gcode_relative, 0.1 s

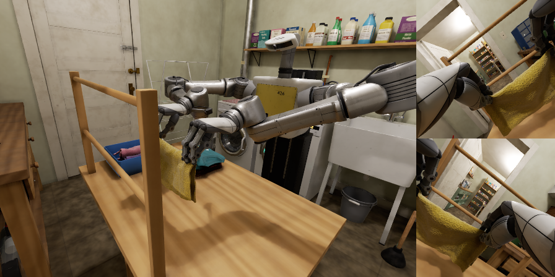R 739 -50 1023, 55 4 -84, 83 5 55, 2, tips 17 42 134, 25 60 135, 7 61 135, -11 58 130. L 741 136 1022, 55 -4 -83, -83 7 -55, 0, tips 17 -39 135, 25 -55 136, 7 -56 136, -11 -51 130. Base. Camera 1026 521 1252, -63 -69 -34, -75 66 4

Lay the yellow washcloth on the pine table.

T1 G91 G1 X1.9 Y9.5 Z-2.1 A-0.2 B0.3 C0.0 S0.0
T2 G91 G1 X1.7 Y9.3 Z-2.9 A-0.1 B0.3 C0.0 S0.0
